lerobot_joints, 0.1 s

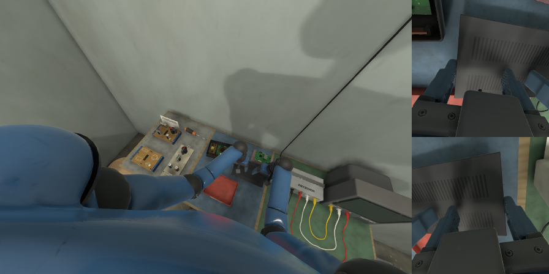R joints 6 4 91 12 -94 2, 469 -211 864, 3 20 -98, -12 -97 -21, 73. L joints -32 21 68 10 -84 24, 484 -83 863, -2 -19 -98, -12 -97 19, 73. Torso joints 786. Base. Camera 98 21 1700, 54 17 -83, 30 -95 0
{"right_j1.pos": 6.1, "right_j2.pos": 4.3, "right_j3.pos": 90.9, "right_j4.pos": 11.8, "right_j5.pos": -94.3, "right_j6.pos": 2.3, "right_grip.pos": 78, "left_j1.pos": -32.0, "left_j2.pos": 21.3, "left_j3.pos": 67.5, "left_j4.pos": 10.0, "left_j5.pos": -84.2, "left_j6.pos": 24.2, "left_grip.pos": 78, "t1.pos": 786.2, "forward.pos": 0.0, "left.pos": 0.0, "turn_left.pos": 0.0}

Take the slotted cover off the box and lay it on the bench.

{"right_j1.pos": 7.7, "right_j2.pos": 3.6, "right_j3.pos": 91.3, "right_j4.pos": 12.3, "right_j5.pos": -94.6, "right_j6.pos": 1.1, "right_grip.pos": 77, "left_j1.pos": -33.2, "left_j2.pos": 21.9, "left_j3.pos": 66.4, "left_j4.pos": 11.0, "left_j5.pos": -83.3, "left_j6.pos": 24.5, "left_grip.pos": 77, "t1.pos": 786.2, "forward.pos": 0.2, "left.pos": 0.1, "turn_left.pos": 0.0}
